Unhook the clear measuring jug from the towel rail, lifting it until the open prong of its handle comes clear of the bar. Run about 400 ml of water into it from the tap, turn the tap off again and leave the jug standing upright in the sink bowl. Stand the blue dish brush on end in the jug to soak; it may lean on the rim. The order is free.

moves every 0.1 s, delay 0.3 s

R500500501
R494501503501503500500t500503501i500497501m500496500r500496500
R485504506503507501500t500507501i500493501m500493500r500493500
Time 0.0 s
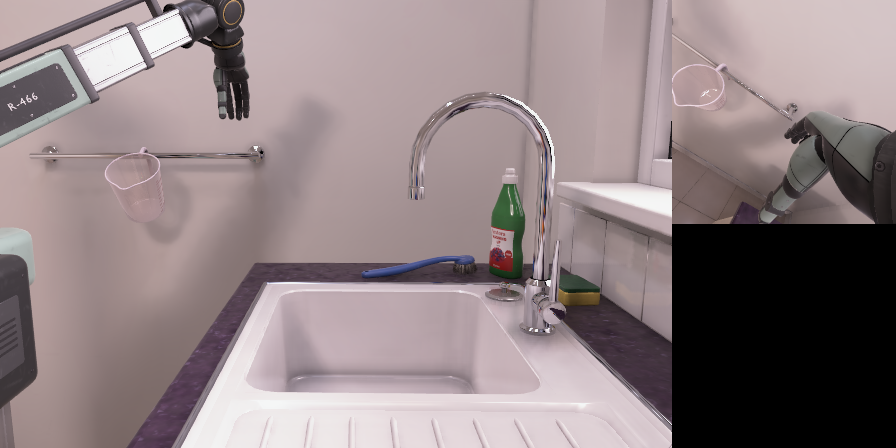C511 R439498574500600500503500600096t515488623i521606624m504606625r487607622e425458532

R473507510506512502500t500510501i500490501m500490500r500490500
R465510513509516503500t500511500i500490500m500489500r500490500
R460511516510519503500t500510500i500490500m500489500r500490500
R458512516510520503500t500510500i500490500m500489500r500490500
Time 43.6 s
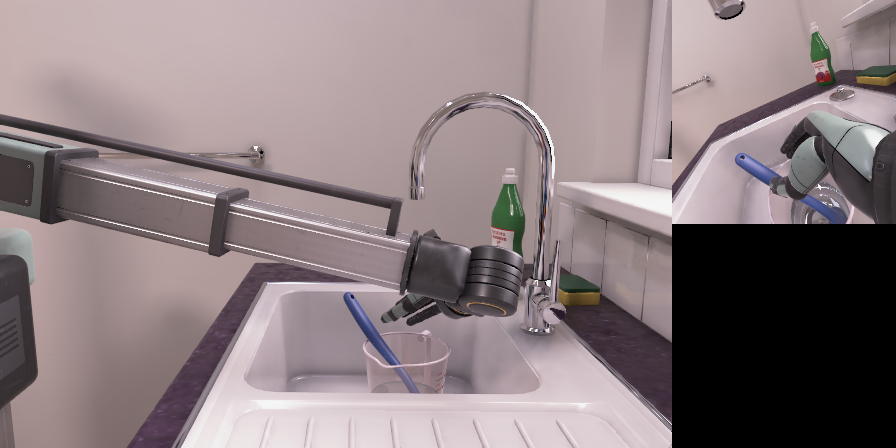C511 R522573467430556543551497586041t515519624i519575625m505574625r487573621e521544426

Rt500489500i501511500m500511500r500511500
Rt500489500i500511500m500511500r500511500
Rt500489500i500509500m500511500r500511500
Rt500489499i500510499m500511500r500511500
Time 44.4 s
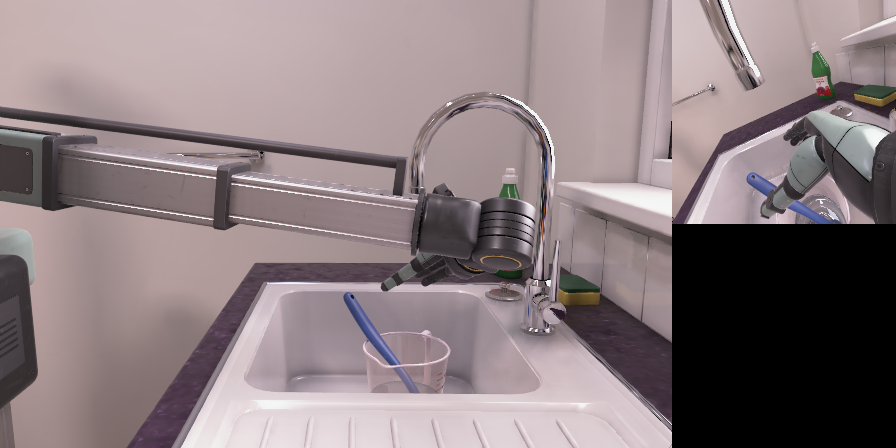C511 R524560466430556543551497586096t515492624i521603625m504603625r487602622e523532425

hold
hold
hold
hold
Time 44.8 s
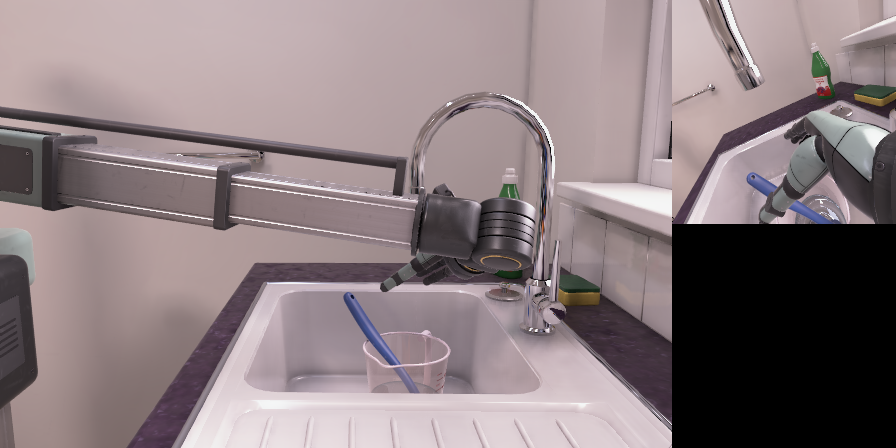C511 R524560466430556543551497586096t515488623i521604625m504606625r487607622e523532425

hold
hold
hold
hold
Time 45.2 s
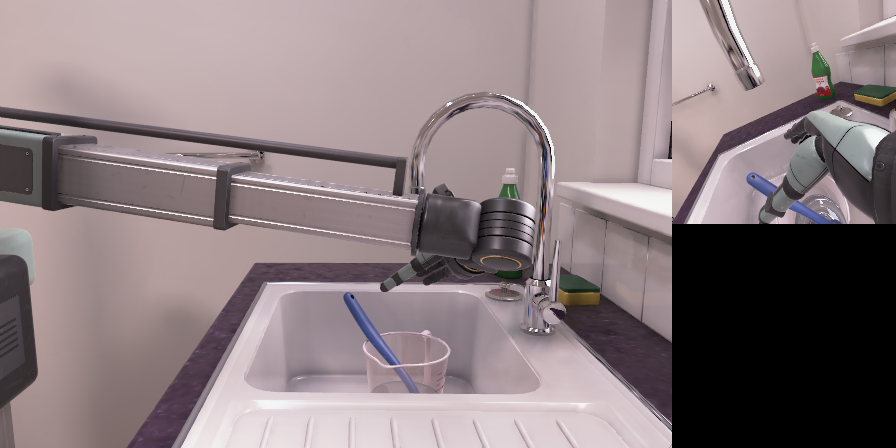C511 R524560466430556543551497586096t515488623i521604625m504606625r487607622e523532425

hold
hold
hold
hold
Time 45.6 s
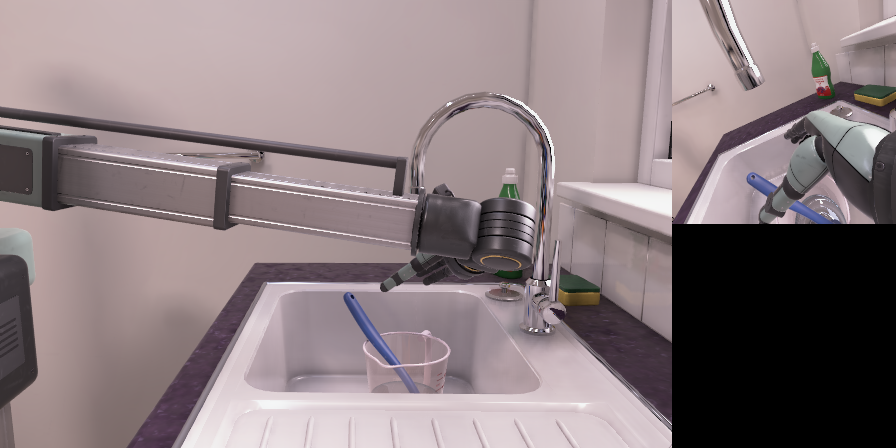C511 R524560466430556543551497586096t515488623i521604625m504606625r487607622e523532425

hold
hold
hold
hold
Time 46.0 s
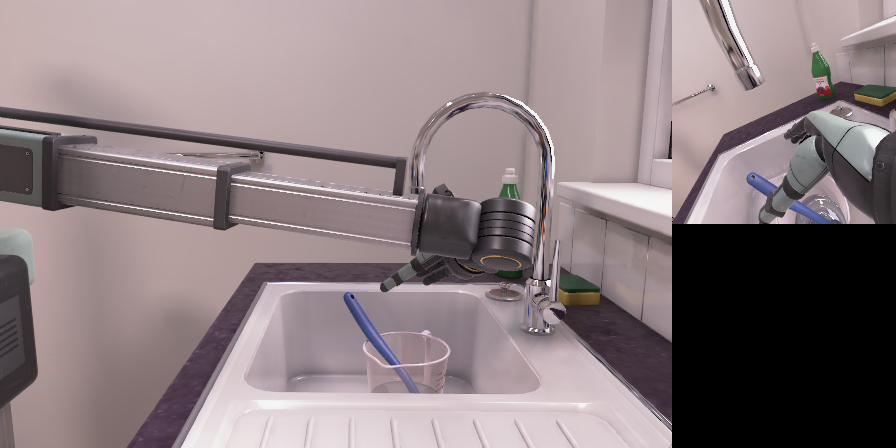C511 R524560466430556543551497586096t515488623i521604625m504606625r487607622e523532425

done
